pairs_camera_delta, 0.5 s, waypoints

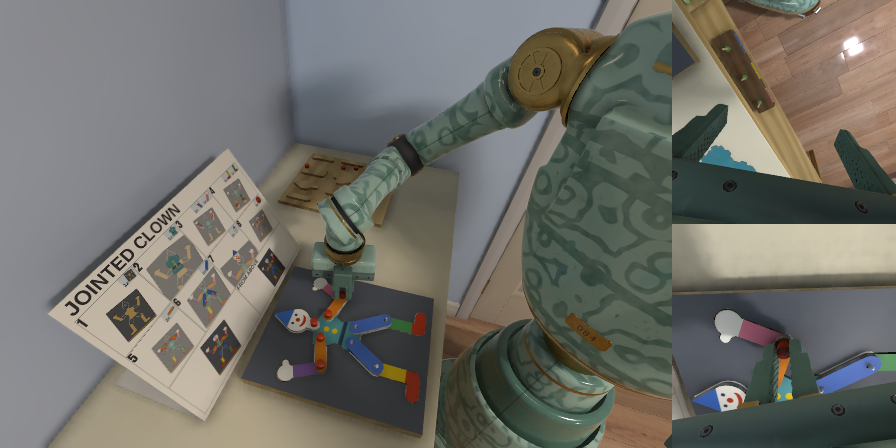R 13 136 664, -1 72 69, 100 6 -5, 13. L 212 307 297, -1 72 69, 53 59 -61, 110. Base. Camera 603, 1 -72 -69

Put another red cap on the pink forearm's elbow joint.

R: position x=+0 y=+2 z=+1 grip=+10 | L: position x=+0 y=+0 z=+0 | base forward=+0 left=+0 turn_left=+0.0
